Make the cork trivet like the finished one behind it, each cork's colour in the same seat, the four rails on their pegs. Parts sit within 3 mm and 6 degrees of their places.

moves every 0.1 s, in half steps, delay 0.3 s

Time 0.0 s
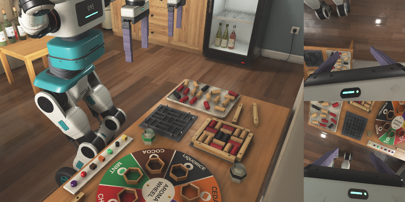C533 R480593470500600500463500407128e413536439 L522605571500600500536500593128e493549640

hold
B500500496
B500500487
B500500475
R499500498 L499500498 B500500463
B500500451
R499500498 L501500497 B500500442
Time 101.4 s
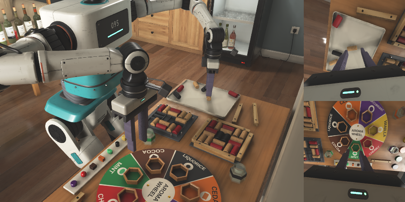C533 R482628388500600500441500419040e411555364 L559655505500600499486499401052e538567574

L500500500
L500502500
L500512500
L500524500
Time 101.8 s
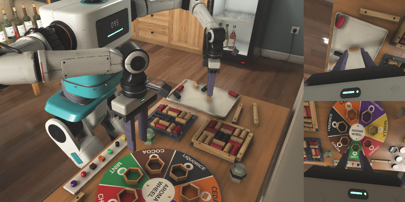C533 R482628388500600500441500419040e411555364 L560656507500600500486500401052e537567575

L501526502
L500520500
L500510500
hold
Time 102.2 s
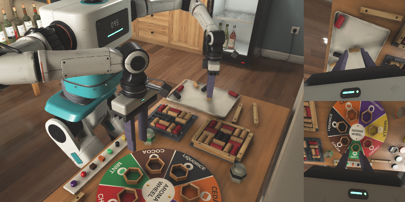C533 R482628388500600500441500419040e411555364 L560660507500600500486500401052e538569575

hold
L500500500500500500485
hold
hold
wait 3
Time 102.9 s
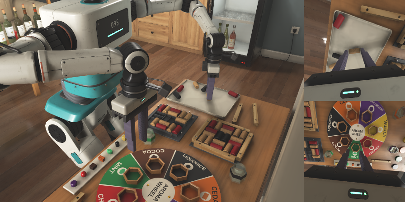C533 R482627388500600500441500419040e411555364 L560661507500600500486500401052e538570574

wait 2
L500482500
L499464498
L490460492500502500500
L474470484500504500500
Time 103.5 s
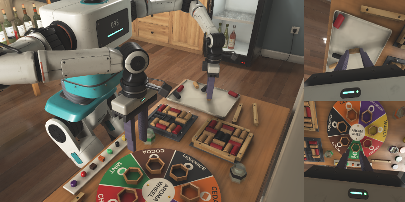C533 R482627388500600500441500419040e411555364 L560661507500600500486500401044e538570574

L451478468500508500500
L430484454501512502500
L412490442501516502500e514488449
L402496434500516500500e515488441
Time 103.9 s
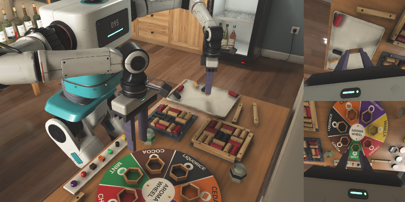C533 R482627388500600500441500419040e411555364 L554653503500600500483500402044e538566574

L396500433500516500500e515494427
L395502431499518503500e514500421
L395502431499518503500e508500409
L395500431498518501500e502496404
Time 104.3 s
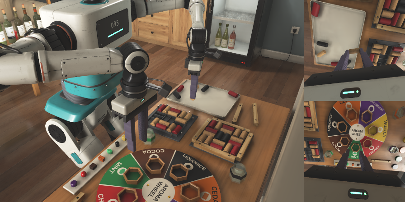C533 R482627388500600500441500419040e411555364 L536651491501600501473501404044e540564565

L397502430498518501500
L399504433498518501500
L408508439498516501500
L421512448498512501500
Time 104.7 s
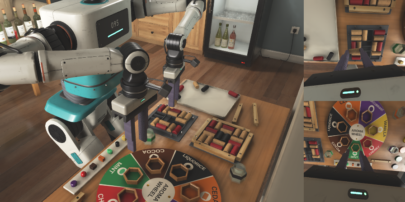C533 R482628388500600500441500419040e411555364 L513651476501600501459501409044e542564544

L445512462498508501500
L468508478500506500500
L486504490
hold
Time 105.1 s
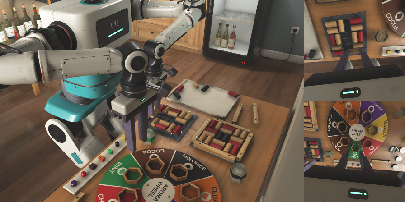C533 R482627388500600500441500419040e411555364 L493654463500600500450501414044e538566522

L500500500498500501500
hold
L500502500
L500512500
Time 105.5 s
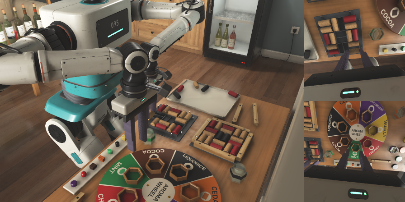C533 R482627388500600500441500419040e411555364 L491654461500600500448501415044e536567517

L498520501
L498522501
L500524500
L502524499
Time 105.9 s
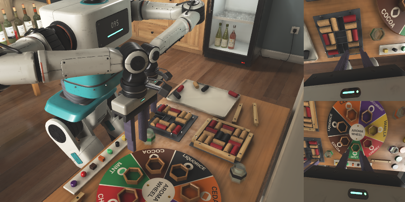C533 R482627388500600500441500419040e411555364 L491656461500600500448500415044e536568517

L502524499
L500524500
L500524500
hold
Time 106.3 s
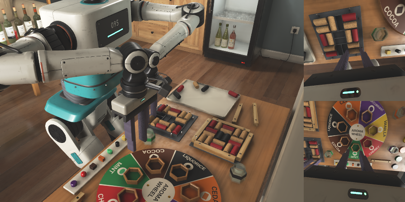C533 R482627388500600500441500419040e411555364 L491660461500600500448500415044e536571517

hold
L500512500
L498504501501500502510
L500502500501500502508
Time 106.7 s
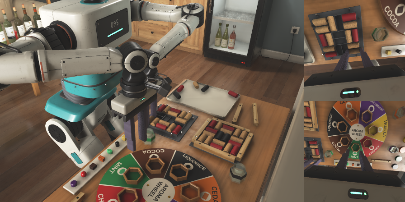C533 R482627388500600500441500419040e411555364 L491661461500600499448500415044e536571517

hold
hold
hold
hold
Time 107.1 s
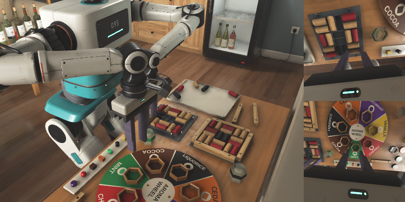C533 R482627388500600500441500419040e411555364 L491661461500600500448500415045e536571517

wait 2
L500486500
L502470503
L508468512
L518474526
L538480552e518476562
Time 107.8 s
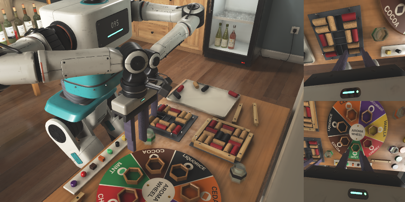C533 R482627388500600500441500419040e411555364 L491660461500600500448499415052e536571517

L555486574
L565492596502498499500
L572496609
L572500616e499492648
